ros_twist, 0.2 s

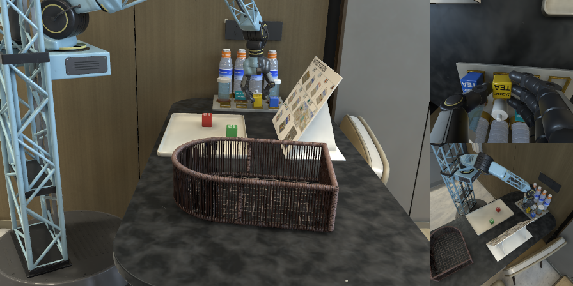R 831 -88 70, 15 6 -99, -83 55 -9, 34, tips 0 -29 176, 30 24 177, 0 29 179, -30 24 177. Base. Camera -353 -1631 523, 50 80 -33, 85 -53 2

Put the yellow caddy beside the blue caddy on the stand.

twist: {linear: {x: -0.004, y: 0.001, z: -0.005}, angular: {x: 0.00, y: 0.08, z: 0.01}}
gripper: {position: 0.018}
thumb: {thumb_x: 0.000, thumb_y: 0.028, thumb_z: -0.011}
index: {index_x: 0.000, index_y: -0.016, index_z: -0.005}
middle: {middle_x: 0.000, middle_y: -0.018, middle_z: -0.006}
ring: {ring_x: 0.000, ring_y: -0.013, ring_z: -0.005}
cmd_vel: {linear: {x: 0.000, y: 0.000}, angular: {z: 0.00}}
